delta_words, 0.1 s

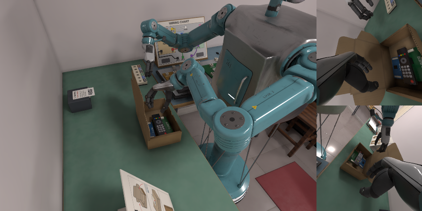R -46 529 845, -15 99 -2, 7 -1 -100, 42, tips 15 18 124, 21 75 125, 4 76 125. L 1 540 580, -24 89 -39, 84 -1 -55, 40, tips 15 -20 124, 21 -74 125, 4 -75 125. Base. Camera 728, 1 67 74, 100 -1 0

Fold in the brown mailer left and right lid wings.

R left 17 up 15 near 16 tipaway 1 ccw 11 tipleft 3t500500500i500500500m500500500 L left 3 up 21 near 21 tipnear 1 cw 16 tipright 2 open 2t500501500i500499500m500499500 B500500500
